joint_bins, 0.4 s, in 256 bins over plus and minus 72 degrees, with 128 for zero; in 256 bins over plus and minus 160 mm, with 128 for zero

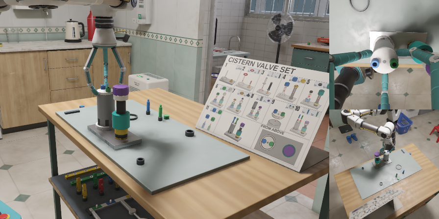R joints 60 102 -60 122 -86 87 -24, 309 -433 960, -2 -1 -100, -71 -71 2, 56, tips 0 -33 198, 30 17 199, -29 19 200. Torso joints 349. Base. Camera -410 -1216 1240, 76 57 -31, 61 -80 3

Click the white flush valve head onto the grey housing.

129 128 130 128 129 130 128 94 128 123 129 133 130 128 123 131 128 128 128 128 128
